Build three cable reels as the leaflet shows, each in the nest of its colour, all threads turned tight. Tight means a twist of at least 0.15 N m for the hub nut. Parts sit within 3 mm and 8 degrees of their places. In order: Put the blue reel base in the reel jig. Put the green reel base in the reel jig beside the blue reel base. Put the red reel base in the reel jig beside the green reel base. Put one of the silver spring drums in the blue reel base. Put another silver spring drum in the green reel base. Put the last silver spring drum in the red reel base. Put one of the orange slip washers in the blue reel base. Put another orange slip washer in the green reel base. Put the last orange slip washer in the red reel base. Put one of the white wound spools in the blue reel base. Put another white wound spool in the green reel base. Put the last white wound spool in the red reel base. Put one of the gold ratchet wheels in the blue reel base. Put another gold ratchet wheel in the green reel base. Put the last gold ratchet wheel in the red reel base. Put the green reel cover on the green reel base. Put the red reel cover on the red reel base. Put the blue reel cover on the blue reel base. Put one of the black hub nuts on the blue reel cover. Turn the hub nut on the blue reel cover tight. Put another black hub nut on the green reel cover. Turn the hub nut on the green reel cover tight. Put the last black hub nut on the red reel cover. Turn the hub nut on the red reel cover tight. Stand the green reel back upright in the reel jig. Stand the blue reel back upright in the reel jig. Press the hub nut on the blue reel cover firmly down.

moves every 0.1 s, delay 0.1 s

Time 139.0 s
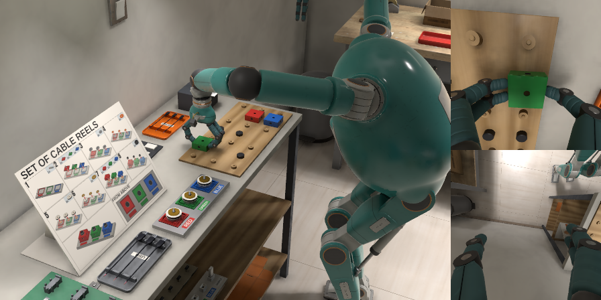C531 R578693829500600500475500403126t500425646i512574647m488574647e645669822 L482757680500600500410500543050t500535636i512468632m488468633e514672619

Lt500493497i500506497m500506497
L500499500t500493496
L500491499
L500482496i500504498m500504498
L498475483
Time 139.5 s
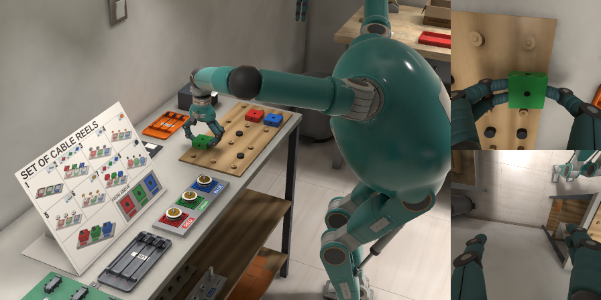C531 R578693829500600500475500403126t500425646i512574647m488574647e645669822 L482752679500600500410500543049t500535634i512468631m488468631e515671617

L497474470e512485473
L496481458e515489465
L495491451e516496462
L494497447e517500462
L494499448500501500500
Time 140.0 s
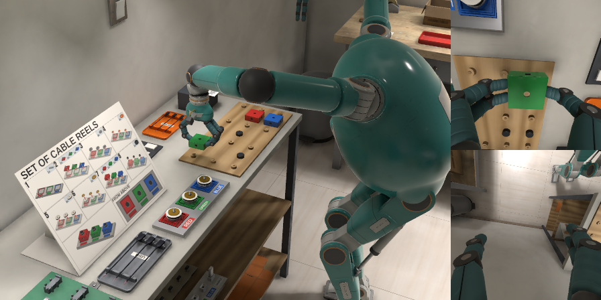C531 R578693829500600500475500403126t500425646i512574647m488574647e645669822 L480745657500600500410500543049t500535634i512468631m488468631e523667599

L495500448
L495500448
L495500448
L495501447
L495500448e520502477
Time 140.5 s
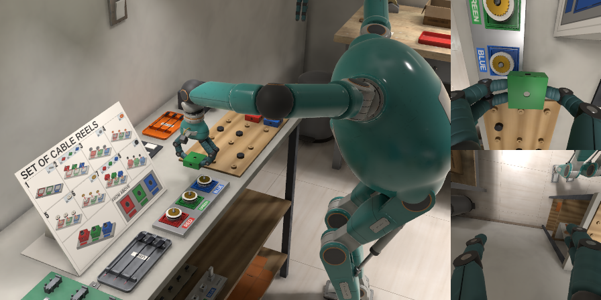C531 R578693829499600500475500403126t500425646i512574647m488574647e645669822 L478745629500600501410500544049t500535634i512468631m488468631e533669582

L495500449e518501481
L495500452
L495502457499501500500
L496503468
L498504480
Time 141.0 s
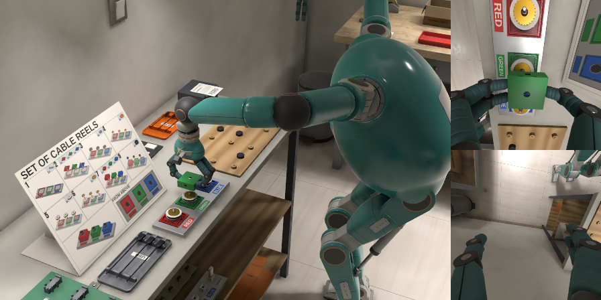C531 R578693829499600500475500403126t500425646i512574647m488574647e645669822 L476746605500600500410500544049t500535634i512468631m488468631e541671574

L499503491t500492497i500504500m500504500
L500501497
hold
hold
L500503500
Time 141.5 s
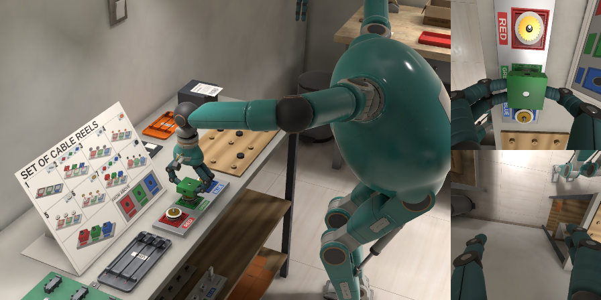C531 R578693829500600500475500403126t500425646i512574647m488574647e645669822 L475747602500600500410500544049t500534633i512467632m488467632e542671573

L501506500500499499500
L501509500
L500510500
L500511500
L500511500
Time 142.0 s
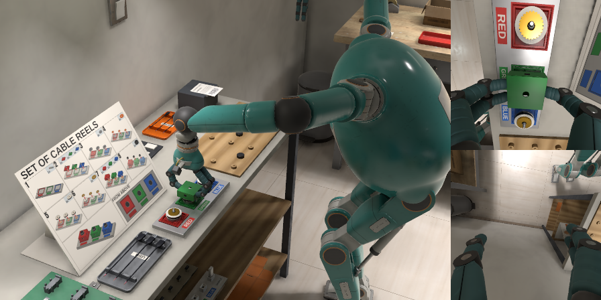C531 R578693829500600500475500403126t500425646i512574647m488574647e645669822 L476751602501600500410501543049t500534633i512467632m488467632e541672574

L500510500
L500508500
L500506500
L500504500t500495499i500504499m500504499
Lt500498500i500501500m500501500
